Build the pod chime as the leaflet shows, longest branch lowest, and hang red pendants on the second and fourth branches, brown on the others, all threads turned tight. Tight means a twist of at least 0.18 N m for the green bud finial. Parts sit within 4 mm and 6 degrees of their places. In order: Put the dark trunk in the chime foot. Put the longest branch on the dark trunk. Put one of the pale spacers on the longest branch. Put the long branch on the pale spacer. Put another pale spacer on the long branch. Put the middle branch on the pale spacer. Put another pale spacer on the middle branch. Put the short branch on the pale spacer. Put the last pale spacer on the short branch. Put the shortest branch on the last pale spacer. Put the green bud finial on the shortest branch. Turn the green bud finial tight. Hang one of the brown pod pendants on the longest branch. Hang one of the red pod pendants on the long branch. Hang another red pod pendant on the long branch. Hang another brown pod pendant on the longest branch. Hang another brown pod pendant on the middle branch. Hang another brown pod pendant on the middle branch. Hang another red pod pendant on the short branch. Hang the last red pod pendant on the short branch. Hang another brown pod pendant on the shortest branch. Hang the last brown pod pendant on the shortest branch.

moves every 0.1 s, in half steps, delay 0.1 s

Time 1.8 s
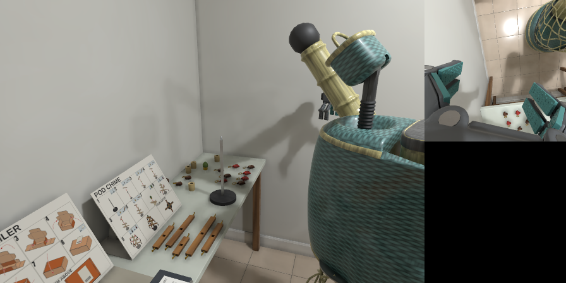C519 R656607649500600501426500432112e589503561

hold
R500498500
R500490500e500492500
R501482498e500480500
R499472497e500470500
R499466497e500464500
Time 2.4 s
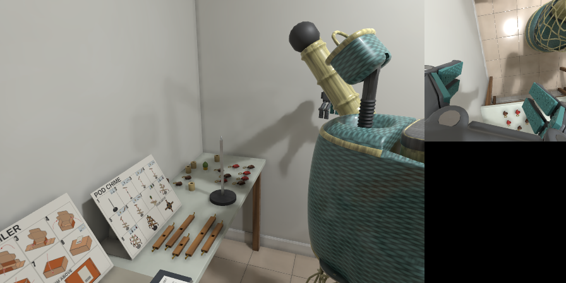C519 R656604649500600501426500432112e589499561

R500458500e500460500
R500450500e499458497
R500448500e498458496
R498452499e499458497
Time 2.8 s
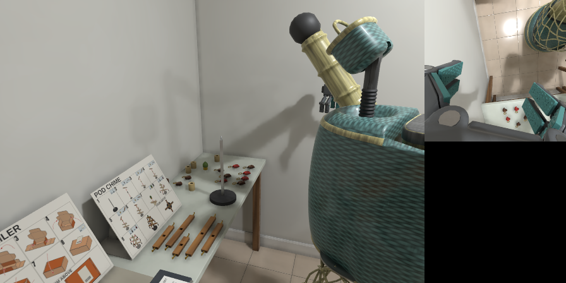C519 R656595649500600501426501432112e589490560

R498456499e500458500
R500458500e500458500
R500458500e500458500
R498460499e500458500
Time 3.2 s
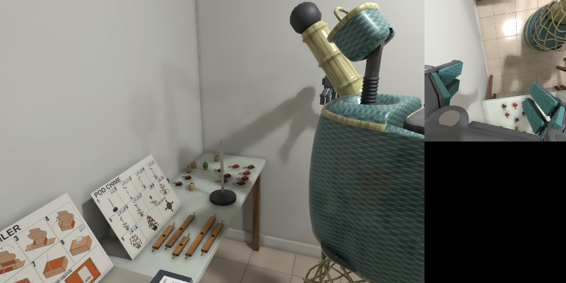C519 R656585650500600501426501432112e589481560

R498458499e500458500
R501460498e500458500
R501458498e500458500
R500458500e500458500
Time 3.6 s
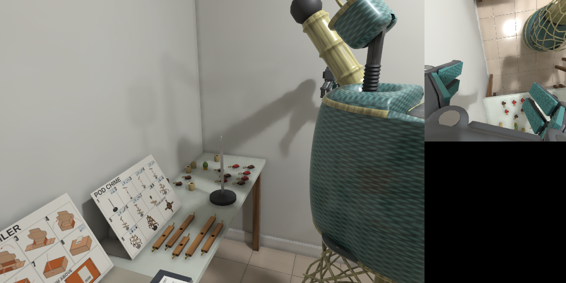C519 R656576649500600501426501432112e589472560

R500458500e499460502
R498458499e500460500
R498460499e500460500
R498460499e500460500
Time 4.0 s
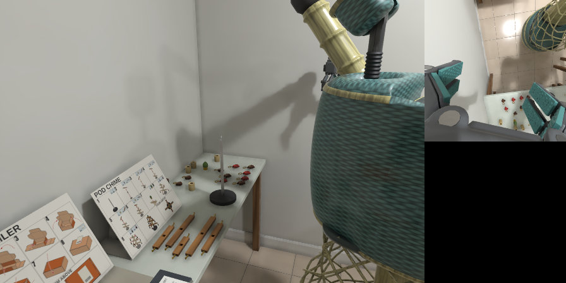C519 R656567650500600500426500432112e589463560

R501458498e500460500
R500460500e500460500
R500460500e500460500
R500460500e500460500
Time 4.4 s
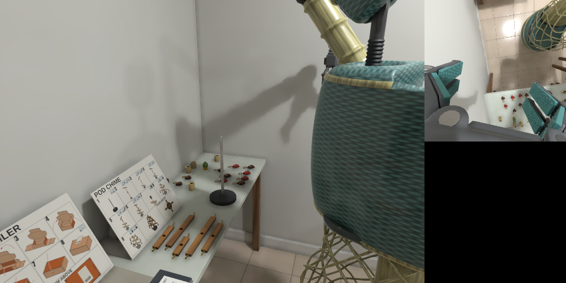C519 R656559650500600501426500432112e589455560

R499460497e500460500
R499458497e500458500
R498458499e500458500
R500458500e500458500
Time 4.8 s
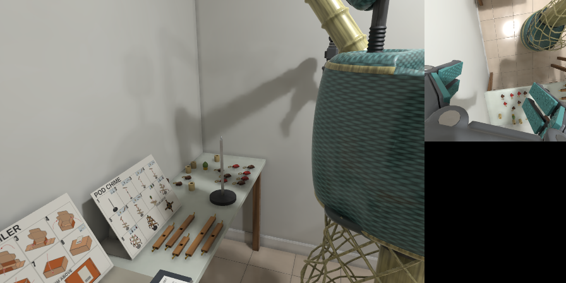C519 R656550649500600501426500432112e589446560

R500460500e499460502
R500460500e499458502
R498464499e501458503
R499472497e502462504
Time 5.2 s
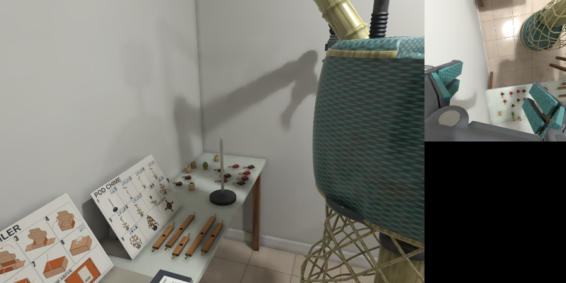C519 R656541650500600501426501432112e589437561

R501482498e501476503
Re499490502
R500496500
hold
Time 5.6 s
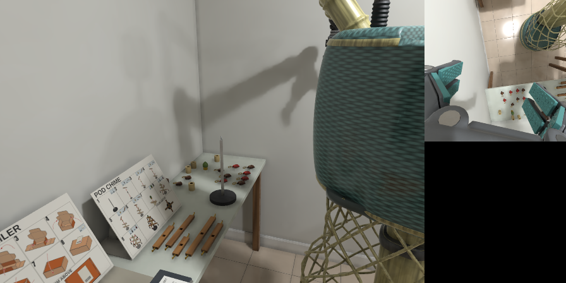C519 R656538649500600500426500432112e589434561

hold
hold
hold
B501500506
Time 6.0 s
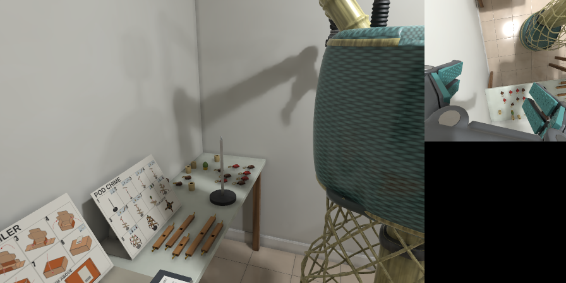C519 R656538649500600501426500432112e589434561

B504500519
R496500500 B507500535
R490500501 B509500550
B511501561
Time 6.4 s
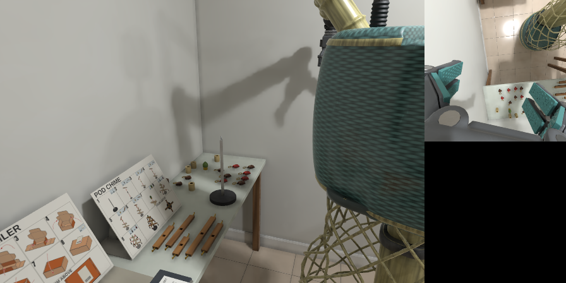C519 R642538653500600501431500427112e579434559

B512501567
B512501568
R499498497 B512501564
B511501556
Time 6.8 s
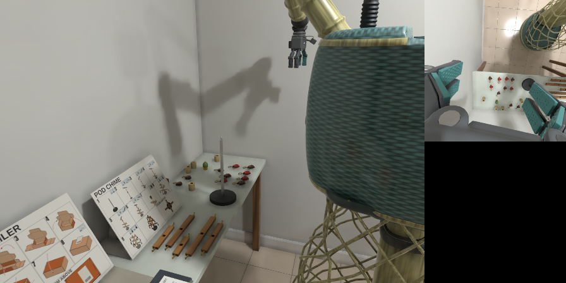C519 R601538656500600500447500415112e557434551

B508500543
R504498500 B505500527
B502500511
R509498501
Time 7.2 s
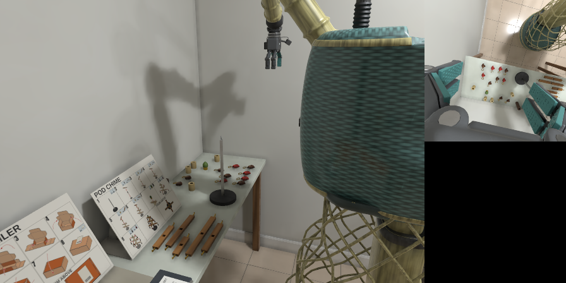C519 R578538654501600501457501410112e548434547

hold
hold
hold
hold
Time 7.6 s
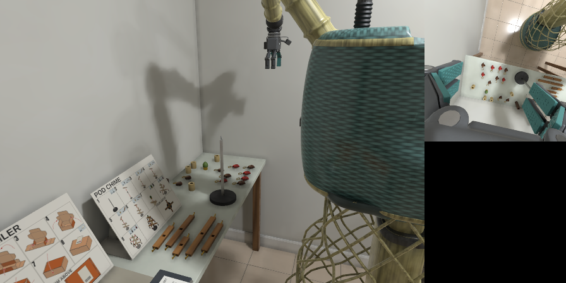C519 R578538654500600501457500410112e549434547

hold
R503500499
hold
hold
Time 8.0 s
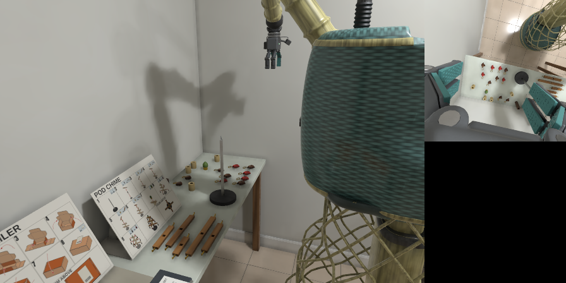C519 R579538654500600501457500410112e549434547

R467516493497490512500
R435536488494480527500
R411554483494470538500e572460539
R395564481495464545500e589456558
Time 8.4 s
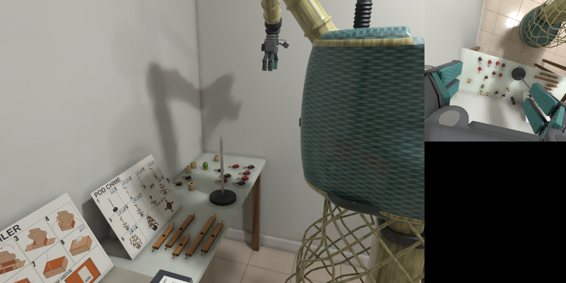C519 R570543653488599497466493406112e557429552

R387566479500460548500e597464577
R386568478503460550500e601474593
R386568478508460551500e603486610
R387570476510460550460e584506618
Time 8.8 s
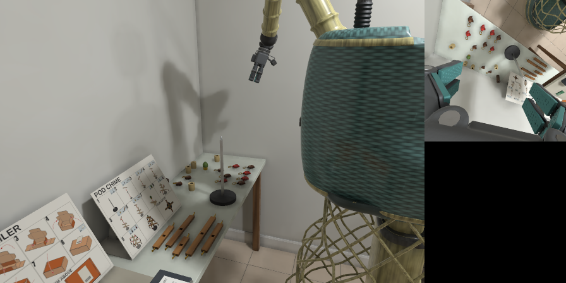C519 R546559648458590489498487401112e576424570

R389572475516462548460e555526617
R391574476521462547460e525544616
R391576476527462546460e525558625
R396578477531464546473e530572633
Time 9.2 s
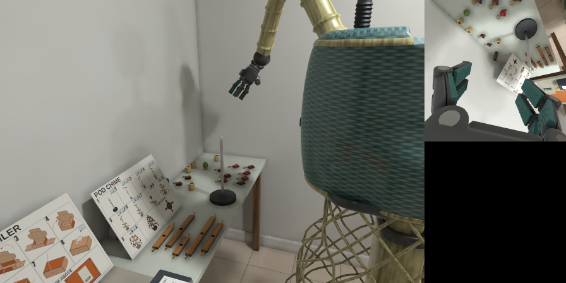C519 R523574644434573483530504405071e582433595

R402578478535466543500
R406578478539468541500
R407580477542470538500
R408580475548470537500
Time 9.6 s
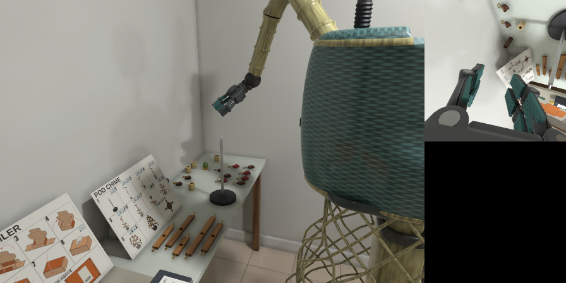C519 R502592639419556481546539420052e582452619

R415580476550472533500
R421580477552474530500
R425580478554476527500
R428580477556476523500
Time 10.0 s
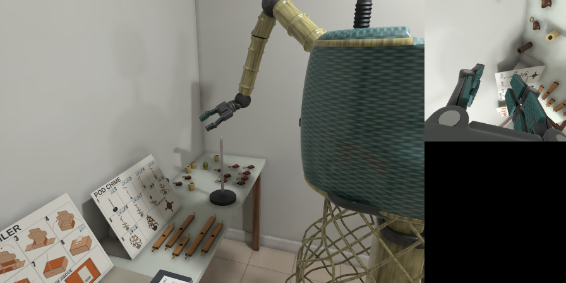C519 R484609634412543481547574451052e565472627

R432580477557476521500
R436578479559478518500
R440576479560478516500
R443574479561476514500
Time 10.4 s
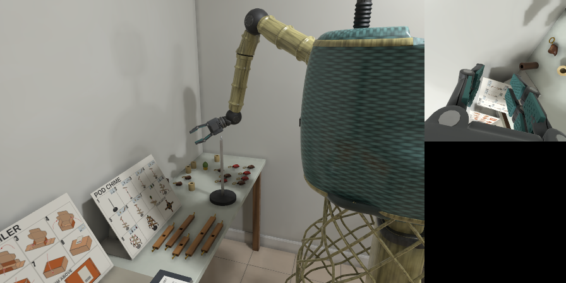C519 R469625630409538482540592494052e545489622

R447574481560476512500
R450572483559476509500
R454568483559476506500
R456566484560474504500
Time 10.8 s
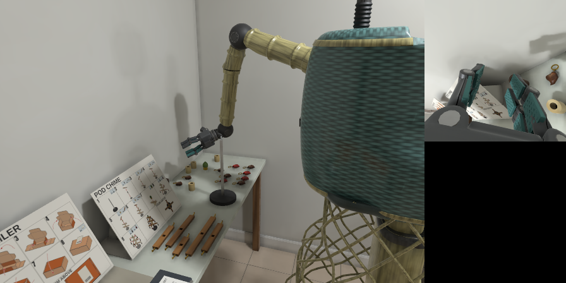C519 R458641627409539482529587540052e527504611

R458564485559472502500e437558441
R460562486557470501500
R462560490556466500500
R465558489554464499500
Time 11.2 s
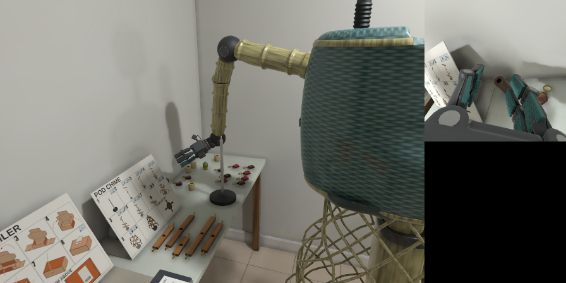C519 R449655624413545480514562577052e515516599

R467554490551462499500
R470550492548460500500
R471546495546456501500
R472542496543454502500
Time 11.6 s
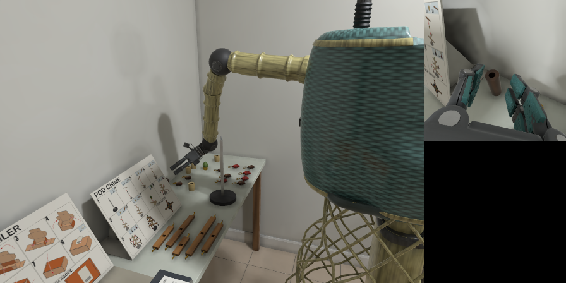C519 R442666622420554473487529595052e507529587

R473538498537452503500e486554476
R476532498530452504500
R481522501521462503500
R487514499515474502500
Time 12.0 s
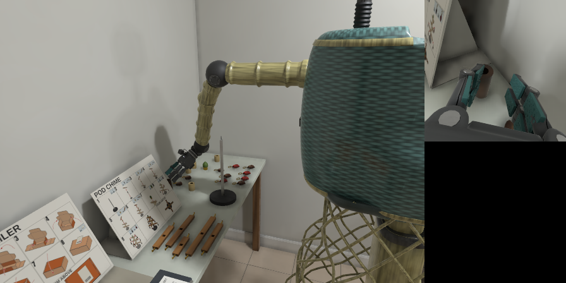C519 R436673622430560461453504588052e505539583

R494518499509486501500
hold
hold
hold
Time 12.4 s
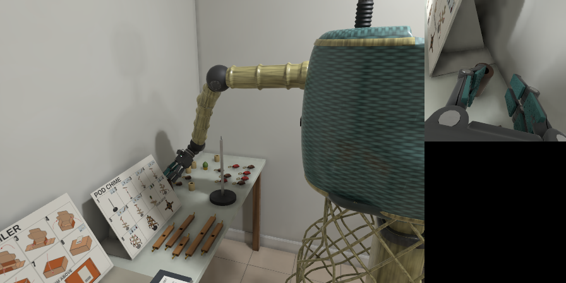C519 R436673622434560456445501583052e505541584

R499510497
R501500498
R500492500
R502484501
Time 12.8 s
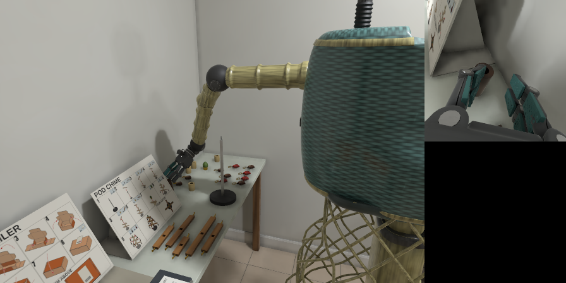C519 R436673622434561456445500584051e505540583

R507476500
R513476498
R522486494
R532498488
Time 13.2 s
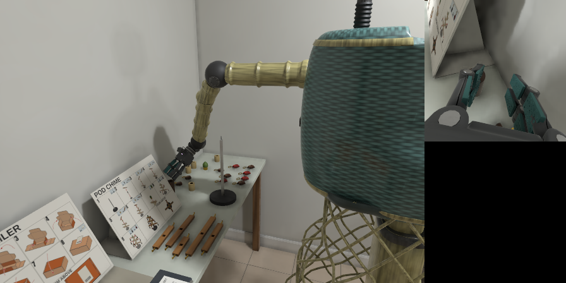C519 R438668622434562458446499584052e504535582

R537506484
R534510485
R519506490
R506502497
